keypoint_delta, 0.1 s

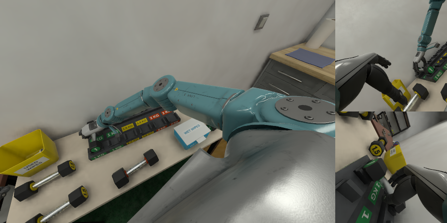R -392 567 333, -38 89 25, -87 -25 -44, 36, tips 15 21 125, 21 73 126, 4 72 125. L -446 436 17, -10 67 74, 9 74 -66, 96, tips 15 12 123, 21 -106 124, 4 -106 125. Base. Head -43 49. Camera 622, 0 75 66, 100 0 0

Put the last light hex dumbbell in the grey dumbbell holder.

R502486501504501502496499498t500500500i500500500m500500500 L500500500 B500500500
